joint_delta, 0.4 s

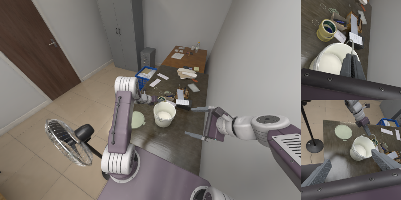R joints 3 -18 133 49 55 52, 333 -42 511, 33 60 -73, 91 2 42, 110. L joints 19 49 105 107 39 77, 594 208 288, 68 -40 -61, 1 -83 56, 4. Torso joints 778. Camera 13 34 940, 62 28 -73, 41 -91 0

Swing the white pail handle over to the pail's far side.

R500501499501500500500 L368477537639462473502
